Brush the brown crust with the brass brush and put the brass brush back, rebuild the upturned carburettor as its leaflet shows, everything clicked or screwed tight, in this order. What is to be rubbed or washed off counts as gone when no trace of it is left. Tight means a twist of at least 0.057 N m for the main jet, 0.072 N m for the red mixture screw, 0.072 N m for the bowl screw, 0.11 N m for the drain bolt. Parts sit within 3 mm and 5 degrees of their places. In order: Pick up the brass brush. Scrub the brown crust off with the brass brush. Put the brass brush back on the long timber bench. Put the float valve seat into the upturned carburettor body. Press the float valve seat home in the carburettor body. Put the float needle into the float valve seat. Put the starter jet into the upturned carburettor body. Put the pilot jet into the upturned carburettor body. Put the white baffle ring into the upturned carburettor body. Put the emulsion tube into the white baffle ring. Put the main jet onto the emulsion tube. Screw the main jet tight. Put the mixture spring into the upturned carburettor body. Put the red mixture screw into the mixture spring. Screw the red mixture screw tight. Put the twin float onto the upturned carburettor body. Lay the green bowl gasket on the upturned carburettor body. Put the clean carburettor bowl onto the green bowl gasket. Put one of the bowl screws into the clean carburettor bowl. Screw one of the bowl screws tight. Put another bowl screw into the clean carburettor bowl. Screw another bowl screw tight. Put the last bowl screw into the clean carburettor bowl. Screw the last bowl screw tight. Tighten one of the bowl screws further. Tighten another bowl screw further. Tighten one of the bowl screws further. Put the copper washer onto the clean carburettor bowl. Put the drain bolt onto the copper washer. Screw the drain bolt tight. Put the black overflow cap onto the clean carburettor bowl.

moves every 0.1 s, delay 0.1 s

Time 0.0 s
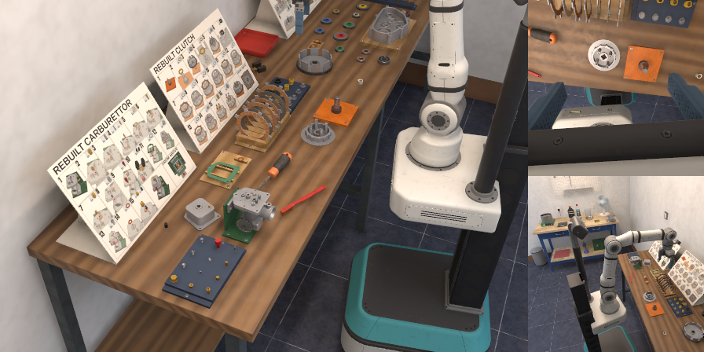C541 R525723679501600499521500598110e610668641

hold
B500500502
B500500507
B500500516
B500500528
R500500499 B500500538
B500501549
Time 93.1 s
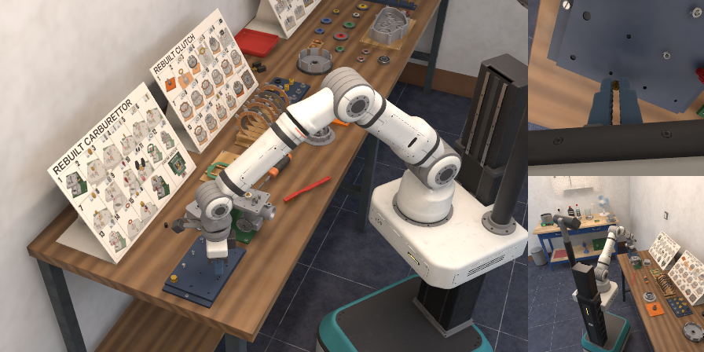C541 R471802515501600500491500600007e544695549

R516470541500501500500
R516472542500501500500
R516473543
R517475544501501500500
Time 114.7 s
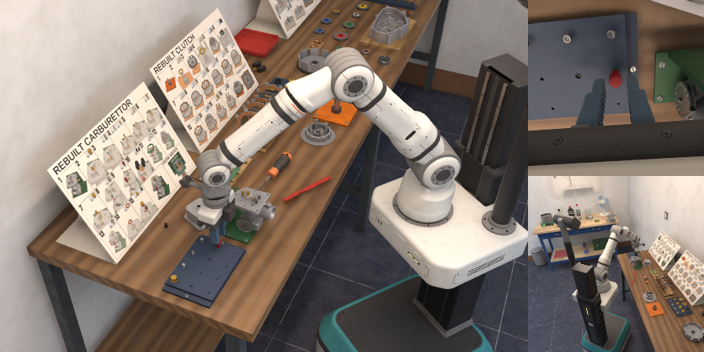C541 R470802540501600500542500591022e544691560

hold
R500502500
hold
R500500500500500500478
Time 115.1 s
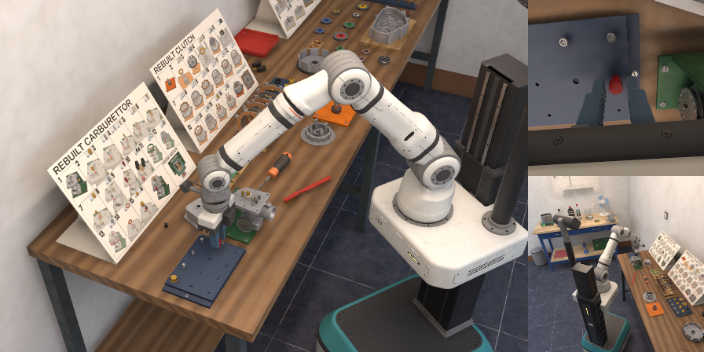C541 R469805540501600500542500591022e542692560

hold
hold
hold
hold
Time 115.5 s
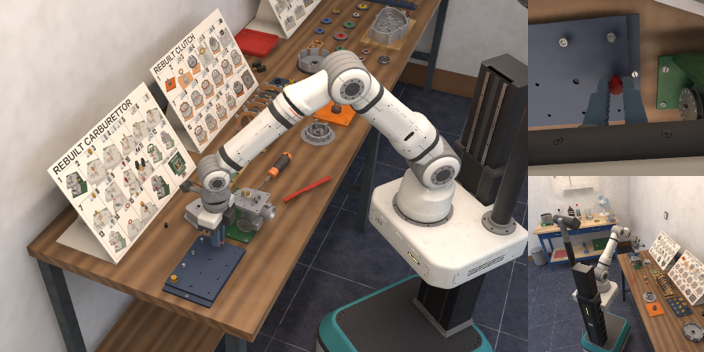C541 R469805540501600500542500591013e542692560

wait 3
R500493500
R501484500500499500500
R505476502500492500500
R510470504500486500500
R518464508500482500500
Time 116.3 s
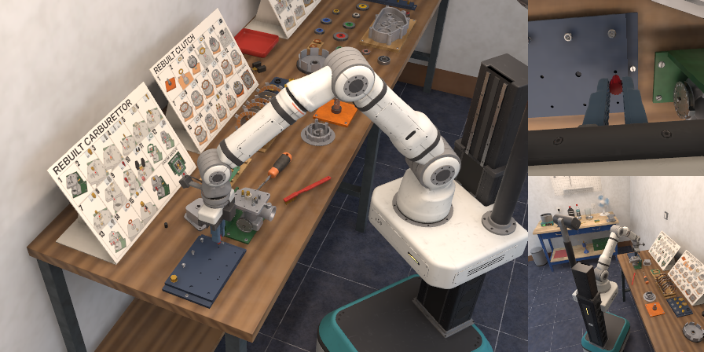C541 R470799540501600500538500593013e545690560

R525458512500482500500
R531456515500482500500
R533457516500482499500
R536461516501482499500
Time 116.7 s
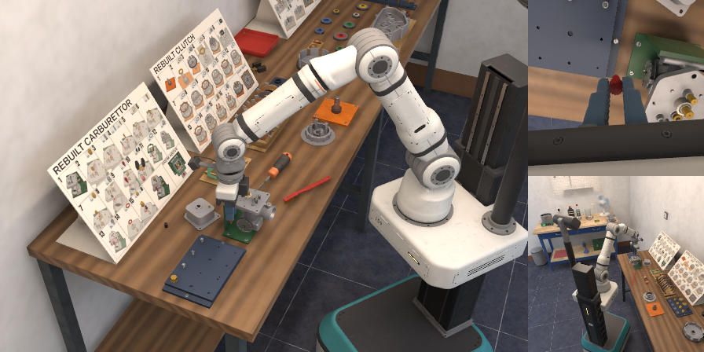C541 R480783544500600500512500599013e559680565

R537466516501482499500
R535478515500481500500
R531491514500481499500
R523508511500482499500
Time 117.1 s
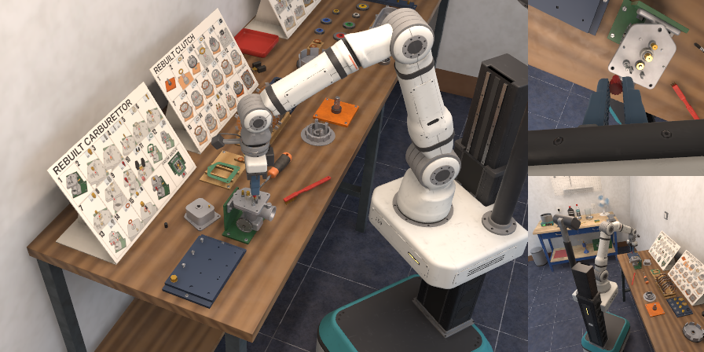C541 R495769551500600500485500599013e577671570

R515520507500484499500
R507523504500489500500
R502517501501494500500
R501508500
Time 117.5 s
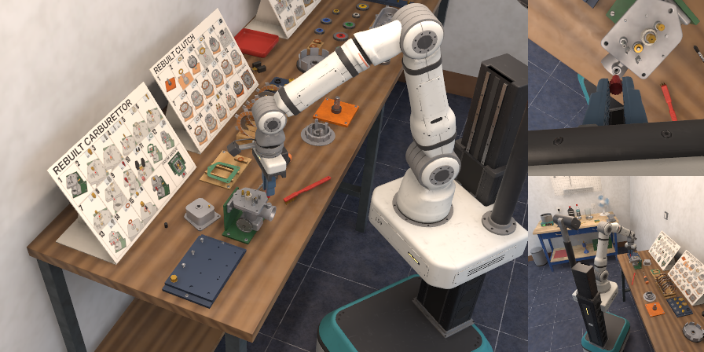C541 R502775554501600499464501593013e580670572

R500502500500499500500
hold
R500500500
hold
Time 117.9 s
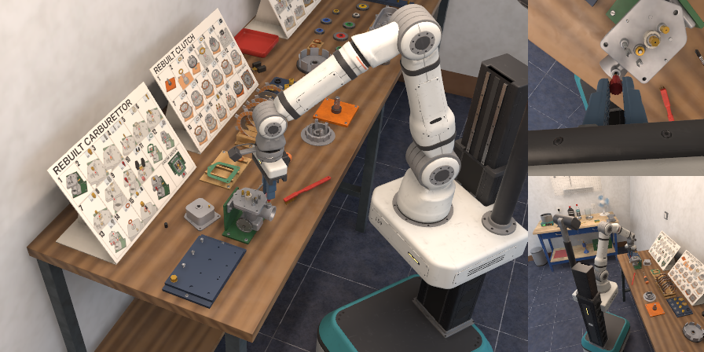C541 R502777554501600500461500592013e579671571

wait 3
R500501500
R500503500
R500505500
R500506500
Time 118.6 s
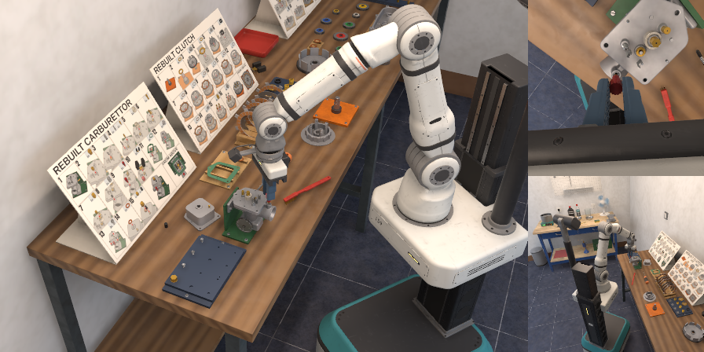C541 R502778554501600500461500592013e579671571

R501506500
R500504500
hold
R500501500500500500500
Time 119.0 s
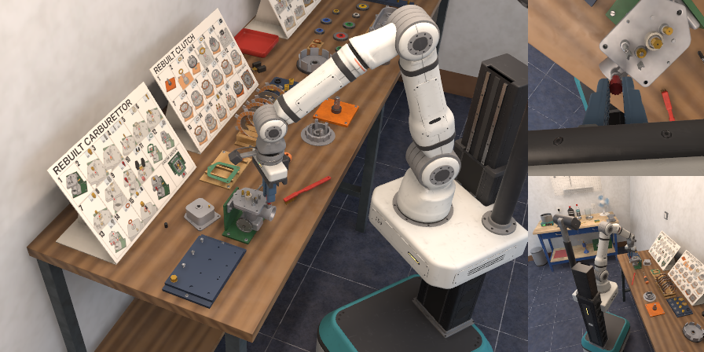C541 R502780554501600500461500592013e578671571

hold
R500501500500501500500
R500501500500518500500
R500501500500541500500
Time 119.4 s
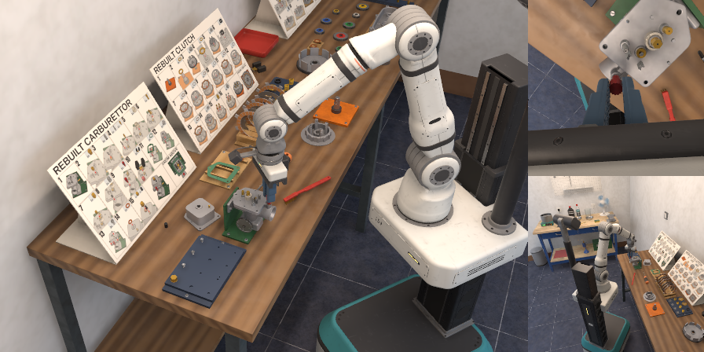C541 R502780554501600500464500593013e578671571

R500501500500554500500
R500501500500555500510
R500501500500539500506
R500501500500517500500
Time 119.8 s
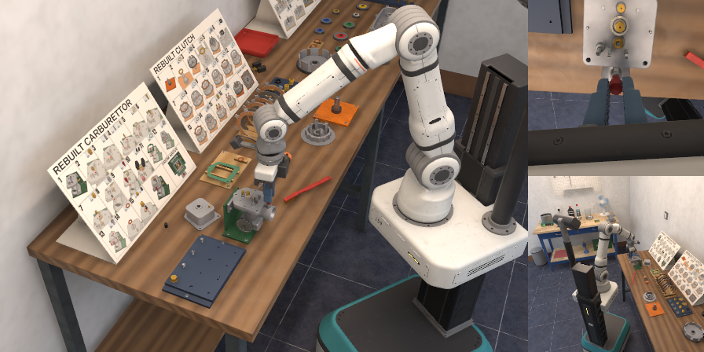C541 R502780554500600500535500594014e578671571

hold
hold
R505500498
R510499496
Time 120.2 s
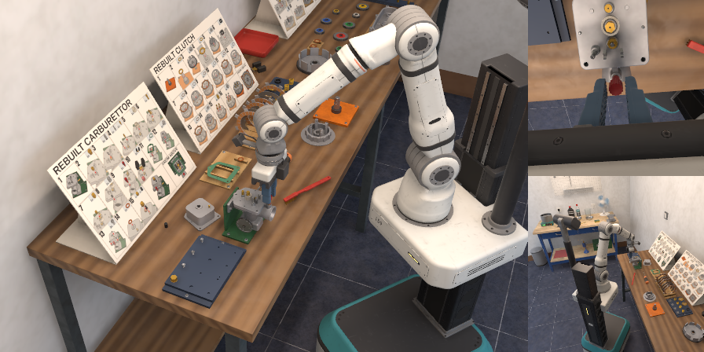C541 R502780554501600500542500591019e578671571

R511499499
R506499504
R493500509
R481500512
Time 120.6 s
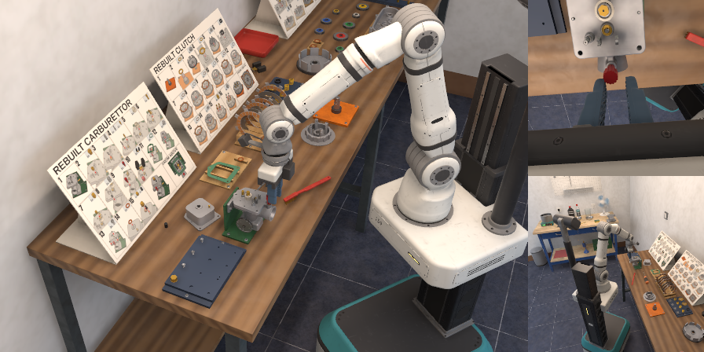C541 R505780554501600500541500591020e581670571

R478500508
R487500497
R503500488
R517500486
